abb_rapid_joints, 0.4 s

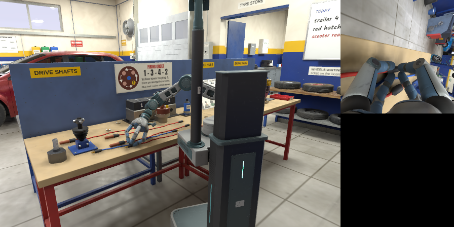R joints 52 -115 60 72 -48 18 10, 191 455 29, -51 56 -66, 29 83 48, 16, tips 0 -20 157, 15 0 154, 0 15 154, -20 0 156. Torso joints 515. Base. Camera -961 538 500, 93 -26 -26, -27 -96 -1
MoveAbsJ [51.6,-114.6,59.9,71.6,-48.1,18.5,10.0], vmax, fine, tool0;
g_MoveTo 16.2;
Set_thumb [0.0,-20.2,156.9];
Set_index [15.2,0.0,153.9];
Set_middle [0.0,15.0,154.0];
Set_ring [-20.0,0.0,155.8];
Set_torso [514.5];
Set_base [0.0,0.0,0.0];

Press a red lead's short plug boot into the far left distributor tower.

MoveAbsJ [51.3,-114.5,58.7,71.8,-48.5,19.1,11.0], vmax, fine, tool0;
g_MoveTo 0.0;
Set_thumb [0.0,-11.1,152.8];
Set_index [8.5,0.0,150.7];
Set_middle [0.0,8.3,150.8];
Set_ring [-7.7,0.0,150.7];
Set_base [0.1,0.0,0.0];
